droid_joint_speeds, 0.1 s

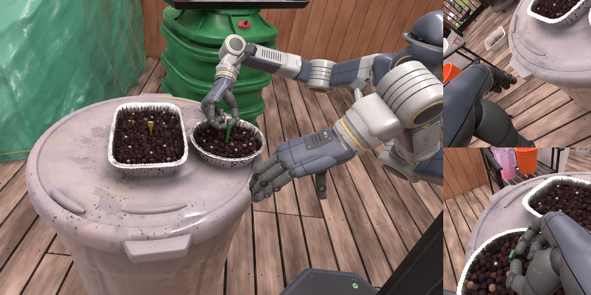R joints 54 64 -67 71 108 -84 -14, 499 -192 895, -44 51 -74, 77 64 -1, 1, tips 17 34 106, 19 57 108, 7 44 67, -10 41 60, -21 40 54. L joints -79 64 55 127 -65 -101 -29, 390 85 963, 0 0 -100, -100 0 0, 96, tips 15 12 123, 21 -106 124, 4 -106 125, -13 -107 122, -28 -104 102. Torso joints 489. Camera 529 478 1327, -2 -81 -59, -99 -5 11

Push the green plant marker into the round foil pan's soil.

[-0.01, -0.09, -0.03, -0.06, -0.06, 0.03, -0.10, 1.00, 0.000, 0.000, 0.000, 0.000, 0.000, 0.000, 0.000, 0.000, 0.000, 0.000, 0.000, 0.000, 0.000, 0.000, 0.000, 0.00, 0.00, 0.00, 0.00, 0.00, 0.00, 0.00, 0.00, 0.000, 0.000, 0.000, 0.000, 0.000, 0.000, 0.000, 0.000, 0.000, 0.000, 0.000, 0.000, 0.000, 0.000, 0.000, 0.000]
